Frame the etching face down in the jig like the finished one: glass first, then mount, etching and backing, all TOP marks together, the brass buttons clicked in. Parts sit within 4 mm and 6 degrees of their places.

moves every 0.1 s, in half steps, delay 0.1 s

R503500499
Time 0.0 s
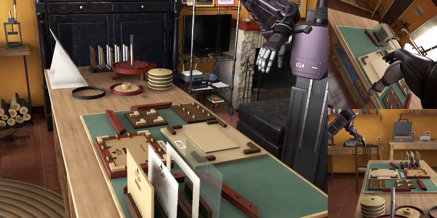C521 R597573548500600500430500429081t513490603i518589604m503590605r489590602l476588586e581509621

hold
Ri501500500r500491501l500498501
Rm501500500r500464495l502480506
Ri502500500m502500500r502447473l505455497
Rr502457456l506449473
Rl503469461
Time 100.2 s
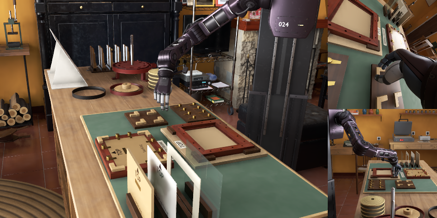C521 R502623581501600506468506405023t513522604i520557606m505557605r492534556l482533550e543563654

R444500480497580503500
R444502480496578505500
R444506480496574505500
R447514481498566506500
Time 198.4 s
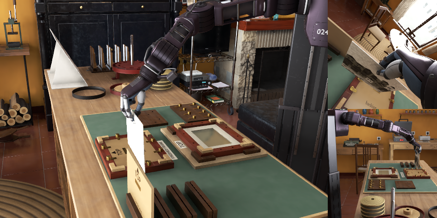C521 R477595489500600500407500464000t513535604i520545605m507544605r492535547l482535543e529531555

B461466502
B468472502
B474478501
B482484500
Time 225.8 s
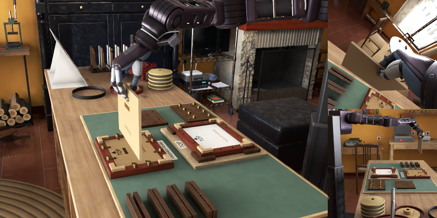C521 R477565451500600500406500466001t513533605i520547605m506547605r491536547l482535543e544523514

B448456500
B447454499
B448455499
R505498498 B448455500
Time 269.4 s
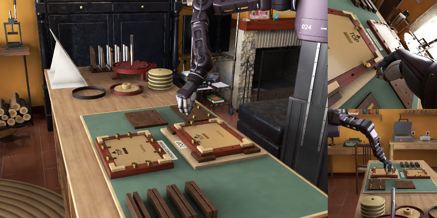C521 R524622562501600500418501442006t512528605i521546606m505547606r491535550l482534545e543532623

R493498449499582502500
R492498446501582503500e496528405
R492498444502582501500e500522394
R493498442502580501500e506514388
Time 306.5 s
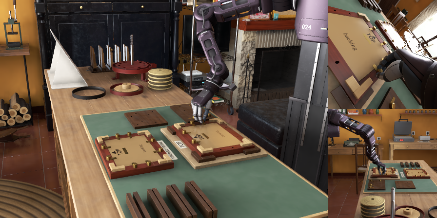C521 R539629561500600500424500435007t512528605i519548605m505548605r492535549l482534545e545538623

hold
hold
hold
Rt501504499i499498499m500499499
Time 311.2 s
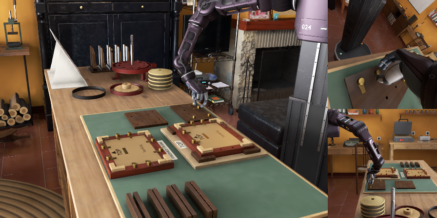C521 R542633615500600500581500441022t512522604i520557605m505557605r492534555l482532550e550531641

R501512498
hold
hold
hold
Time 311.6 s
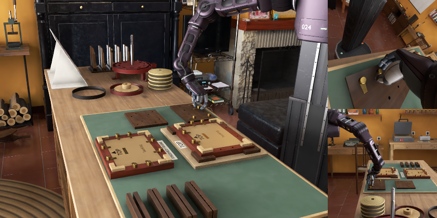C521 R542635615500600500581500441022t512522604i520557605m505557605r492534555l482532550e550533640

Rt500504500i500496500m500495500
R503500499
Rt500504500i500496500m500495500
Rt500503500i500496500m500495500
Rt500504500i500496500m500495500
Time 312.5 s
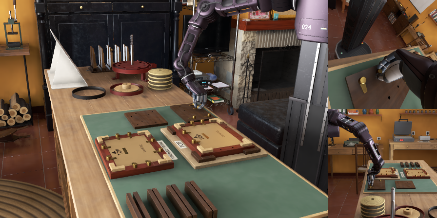C521 R542634615500600500581501441009t512526606i520547606m505547606r492534555l482532550e550533640

Rt501508497i499498499m500497498r500500499l500501499
Rt501510496m500496498r500500497l501500498
Rt501510497i499496498m500495498l501500498
Rl501500498
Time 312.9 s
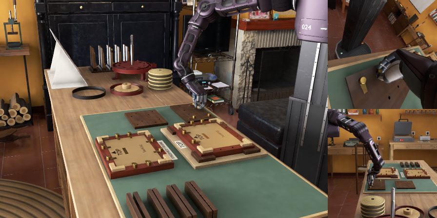C521 R542634615500600500581500441007t512527604i520547605m506547605r492534553l483533548e550533640

Rr500500498l500500498
Ri499496499r500500498
hold
Rr500501498l500501499
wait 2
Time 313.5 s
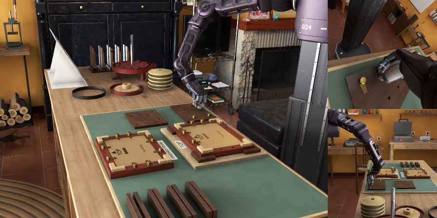C521 R542634615500600500581500441007t513527605i520547605m506546605r492534550l482534545e550533640

R501496498
R501490498r499501499l500501499
R503482499
R503474499
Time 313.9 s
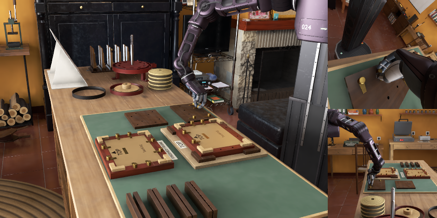C521 R542632615500600500581500441007t513527605i520547605m506546605r491535549l482535545e550532641

R505460493
R507450481
R519454447
R529466413501502498500
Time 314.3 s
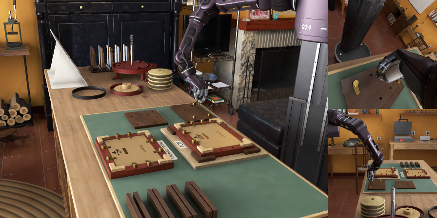C521 R543625611499600500581501441007t513527605i520547605m506546605r491535549l482535545e552526645

R537482386
R540492372498504499500
R541496368498504499500
R543498369500504500500
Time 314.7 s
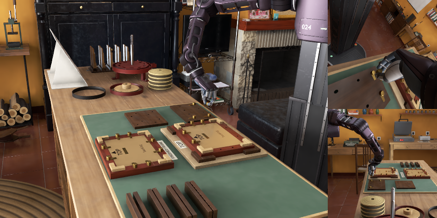C521 R551622587500600500580500439007t513527605i520547605m506546605r491535549l482535545e547528637

R542498371500504500500
R543498369498506499500
R543498369498506499500
R543500373500504500500
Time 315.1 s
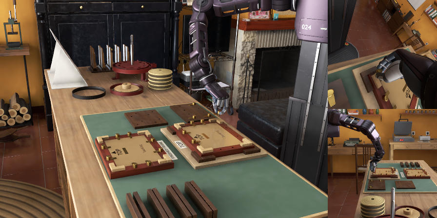C521 R559622561501600500578500437007t513527605i520547605m506546605r491535549l482535545e542531619

R540500383500504500500
R536500394
R530502411
R526506427497502501500
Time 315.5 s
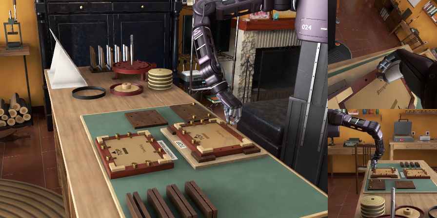C521 R566623537501600501576500436007t513527605i520547605m506546605r491535549l482535545e541533599

R520510450
R513512469
R505510485
R504506495
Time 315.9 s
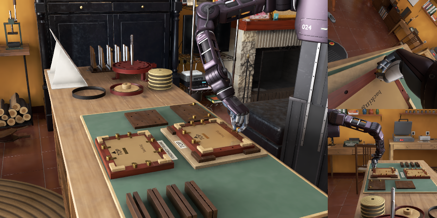C521 R568625532501600500576499435007t513527605i520547605m506546605r491535549l482535545e543535592

hold
R503498499
R503498499
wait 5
R504500501
hold
hold
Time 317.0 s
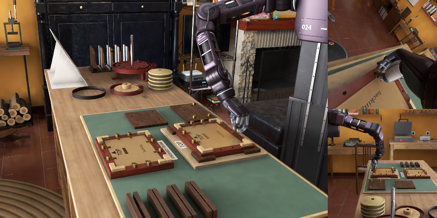C521 R568625532501600500576499435007t513527605i520547605m506546605r491535549l482535545e543536592

hold
R504500501502502501500
R504504501501508503500
R504504501501508503500
R502504501
R502504501t501508498i499495498m499495498
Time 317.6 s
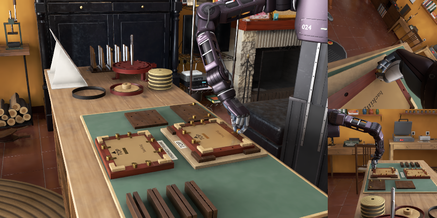C521 R568626532499600500573501432007t513527605i520547605m506546605r491535549l482535545e543535591

R502508501
R503510499
R503510499
R502498501
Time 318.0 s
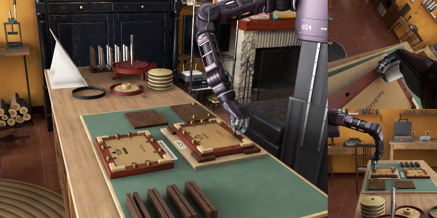C521 R568627532499600500573501432006t513527605i520546605m505545605r491535549l482535545e543536591

hold
hold
R503500499
hold
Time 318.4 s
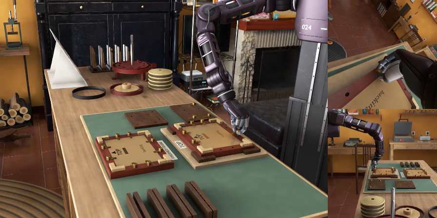C521 R568627532499600501573501432007t513527605i520547605m505545605r491535549l482535545e543536591

hold
hold
R503496499
R503492499500498500500
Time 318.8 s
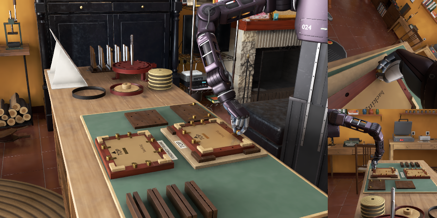C521 R568627532499600501573501432007t513527605i520547605m505545605r491535549l482535545e543536591

R503492499500488500500
R503494499500478500500
R504498499500470500500
R503498497499470502500
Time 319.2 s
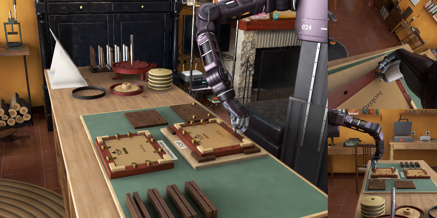C521 R569626532500600500581501442007t513527605i520547605m505545605r491535549l482535545e543536590

R503498497499480502500
R503500499
R504502501
R502504501
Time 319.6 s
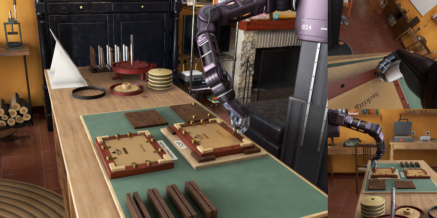C521 R569626531499600500586501449007t513527605i520547605m505545605r491535549l482535545e544537589

R503506499t500509498i499497499m500497499
R503508499
R503508499
R502508501
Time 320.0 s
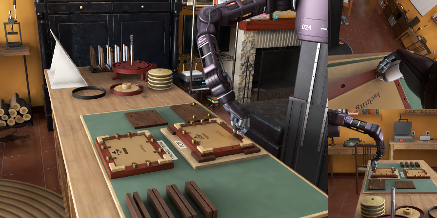C521 R569627531499600500586501449007t512527605i520547605m505546606r491535549l482535545e544538589

R502508501
R503506499
hold
hold
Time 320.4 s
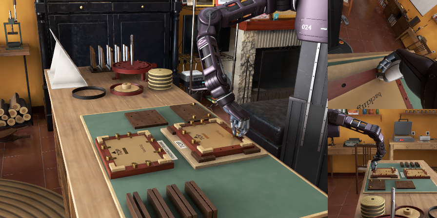C521 R569629531499600500586501449007t512527605i520547605m505546606r491535549l482535545e545539588

hold
R503500499500506500500
R503500499500512500500t500506499m500497499
R504500501500512500500t500502500i500499500m500499500
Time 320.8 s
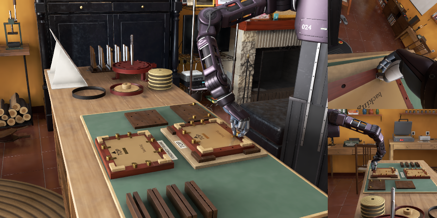C521 R569629531499600500584501446007t512527605i520547605m505546606r491535549l482535545e544539589

Rt500499500i500501500m500501500
Rt500497500i500504500m500504500
Rt500496500i500506500m500506500
Rt500493499i500508500m500512500r500500502l500499502
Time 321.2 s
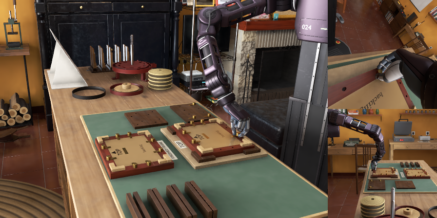C521 R569629531499600500583501444013t512524605i520550605m505549606r491535549l482535545e544539589

Rt501495499m500508500l500499503
Rt501499499r500498503l500500503
R501500498t500502500r500498503l500500502
Rt500502500r500499504
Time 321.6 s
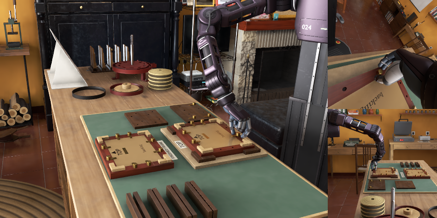C521 R569629531499600500583501444024t513521604i520556605m505557606r491534552l481534548e544539589

Rl500500501
hold
R504498501m500499500
R504494501
R503488499
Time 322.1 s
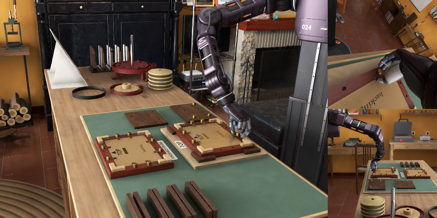C521 R569629531499600500583501444022t513522604i520556605m505557606r491534555l481534549e544539589

R503480499
R501474503
R496474522500496500500m500501500
R489478547500492500500
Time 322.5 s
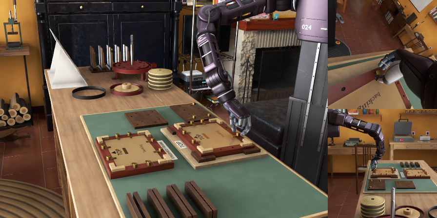C521 R568625532499600500583501444022t513522604i520556605m505556605r491534555l481534549e543535591

R478486579500486500500
R471494604500480500500
R467498622501474498500
R466498630503472499500
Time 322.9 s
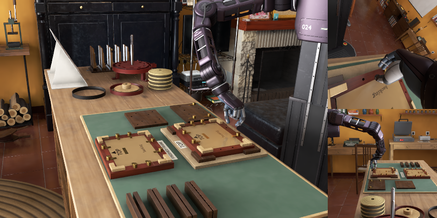C521 R563623548499600500588501453023t513522604i520556605m505557606r491534555l481534549e541533607

R463498631503470499500
R464498629503470499500
R467502622501472498500
R469508610500478500500
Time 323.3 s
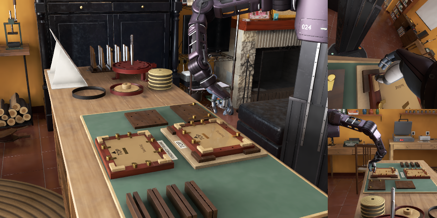C521 R555623577500600500597500474023t513522604i520556605m505557606r491534555l481534549e543530624

R475522589502484501500
R483532564502488501500
R492536535
R498532512
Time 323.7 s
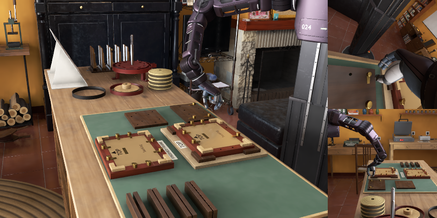C521 R551627591500600500598500482023t513522604i520556605m505557606r491534555l481534549e545532629

R500520500
R501508498
hold
hold
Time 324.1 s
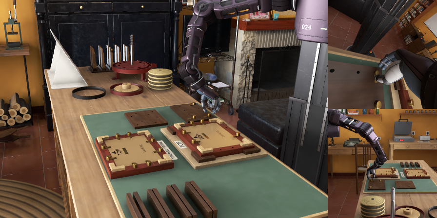C521 R551631592500600500598500482023t513522604i520556605m505557606r491534555l481534549e545534627

R501502498500498500500
R499506497500496500500
R501510498
R501514498
R502514501
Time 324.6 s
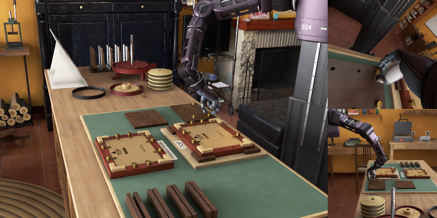C521 R550633592500600500599500484023t513522604i520556605m505557606r491534555l481534549e545535626

R502512501
hold
hold
hold
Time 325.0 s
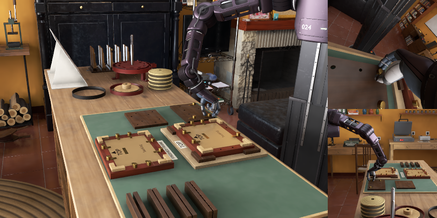C521 R550634592500600500599500484023t513521604i520556605m505557605r491534555l481534549e545537625

R501502498t500505500i500495500m500495500l501499501
hold
Rt500505500i500495500m500494500l501499501
Rt499506500i500495500m500494500
Rt499507500i500495500m500494500
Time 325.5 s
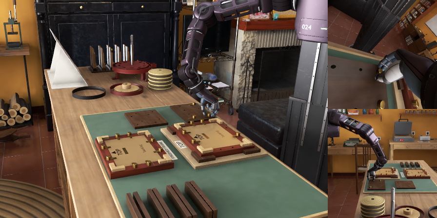C521 R550634592500600500599500484016t513523605i520551605m505552606r491534555l482533550e545536625

Rt499507500i500494500m500494500
Rt499510499i499499500m500499500
Rt499512498m500500499
Rt500512498
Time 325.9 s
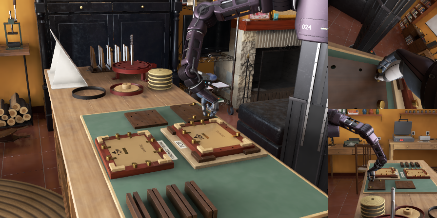C521 R550634592500600500599500484011t513525606i520549606m506549606r491534555l482533550e545536625

Rt500511497i499494498m499495498
Rt500513496i499492498m499493498r500500498l500500498
hold
Rr500500497
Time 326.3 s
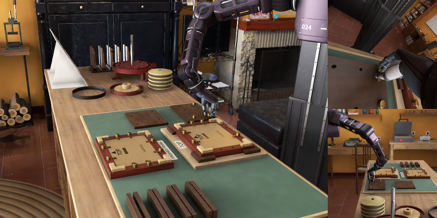C521 R550634592500600500599500484008t513527606i520548606m505548606r491534554l482533549e545536625

Rl501500498
hold
Rr500500498l501500498
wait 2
R503500499
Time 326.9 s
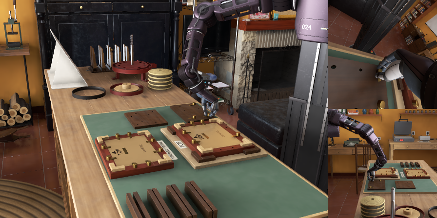C521 R550634592500600500599500484007t513527606i520547606m505547606r492533551l483533546e545536625

R503494499r500501499l500501499
R503486497
R503474497t501509498i499496499m500496498
R505462493r500501500
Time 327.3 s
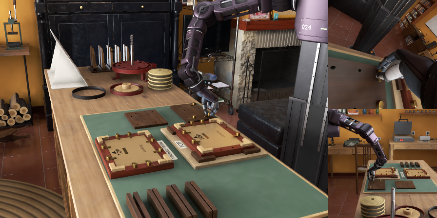C521 R550632592500600500599500484007t512528605i520547606m505547606r492534550l482534545e545535626

R506452483l500500501
R512456453e490478486
R522466421
R528480393502502501500
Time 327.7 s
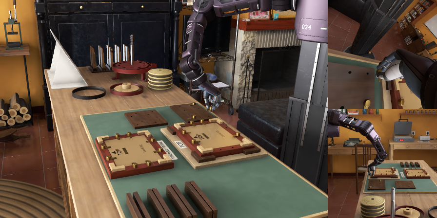C521 R553624584500600500599500484007t512528606i520547606m505547606r492535550l482534546e543530624

R529492383
R530498386500504500500
R528502398
R523504417
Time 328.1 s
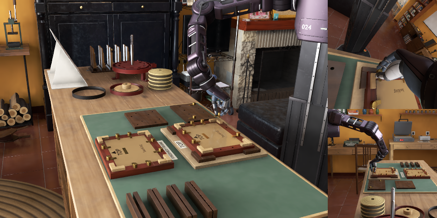C521 R558623561500600501598500482007t512528606i520547606m505547606r492535550l482534546e541533609

R520506433
R514510454
R511512470
R505508485
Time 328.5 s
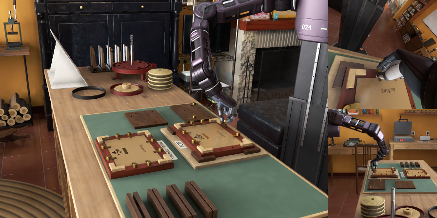C521 R561625551500600501598500482007t512528606i520547606m505547606r492535550l482534546e542536600

R502504494
hold
R504500499
hold
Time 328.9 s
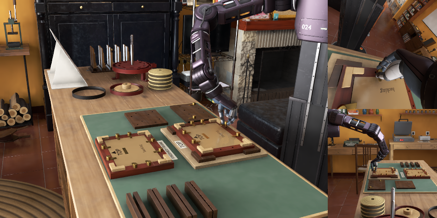C521 R561626550500600501598500482007t512528606i520547606m505547606r492535550l482534546e542537599

hold
hold
R502498501500508500500
R504498501500518500500
R506500502500524500500
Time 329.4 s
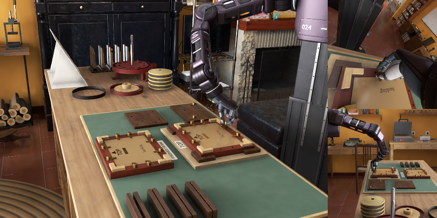C521 R561625550500600501597500477007t512528606i520547606m505547606r492535550l482534546e542536600

R505500504500528500500
R506500502500522500500
R504500501499512502500
R503502499
